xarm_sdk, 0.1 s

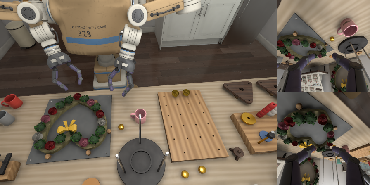R 393 -106 162, 48 28 -83, -50 87 0, 47, tips 0 -32 146, 0 31 147. L 455 106 169, 47 -32 -82, 57 82 0, 46, tips 0 31 146, 0 -32 147. Base. Camera 856 164 655, -62 5 -79, 9 100 -1
right.set_servo_cartesian([393.2, -105.5, 162.4, 180.0, 34.0, -149.9])
right.set_gripper_position(315)
right.move_thumb(0.0, -32.1, 146.0)
right.move_index(0.0, 31.3, 146.6)
left.set_servo_cartesian([455.5, 105.8, 168.5, 179.8, 35.0, 145.3])
left.set_gripper_position(313)
left.move_thumb(0.0, 31.4, 145.8)
left.move_index(0.0, -31.6, 146.9)
base.move(0.0, 0.0, 0.0)

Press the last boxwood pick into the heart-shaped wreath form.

right.set_servo_cartesian([393.8, -108.7, 171.1, 180.0, 34.1, -149.9])
right.set_gripper_position(317)
right.move_thumb(0.0, -32.4, 146.1)
right.move_index(0.0, 31.2, 146.7)
left.set_servo_cartesian([440.3, 116.4, 170.9, 180.0, 34.3, 145.3])
left.set_gripper_position(314)
left.move_thumb(0.0, 31.2, 145.3)
left.move_index(0.0, -31.7, 146.5)
base.move(0.0, -0.2, 0.0)
